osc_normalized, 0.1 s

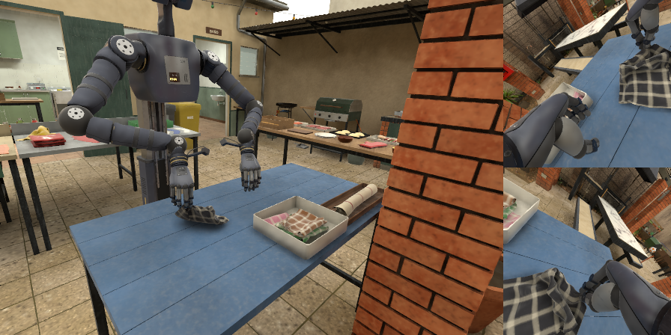R 457 -240 110, 6 -4 -100, 86 -50 7, 0, tips 15 41 125, 21 51 126, 6 49 126, -13 47 121, -28 49 109. L 502 24 113, 4 -9 -99, -79 60 -9, 44, tips 15 -17 124, 21 -76 125, 4 -76 125, -13 -77 122, -28 -79 109. Base. Camera 1106 -750 529, -56 76 -32, 79 61 4

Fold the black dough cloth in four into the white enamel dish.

[0.006, -0.006, 0.019, 0.000, 0.000, 0.000, 0.99, 0.000, 0.000, 0.000, 0.000, 0.000, 0.000, 0.000, 0.000, 0.000, 0.000, 0.000, 0.000, 0.000, 0.000, 0.000, 0.000, 0.000, 0.000, 0.000, 0.000, 0.000, 0.09, 0.000, 0.000, 0.000, 0.000, 0.000, 0.000, 0.000, 0.000, 0.000, 0.000, 0.000, 0.000, 0.000, 0.000, 0.000, 0.000, 0.000, 0.000]
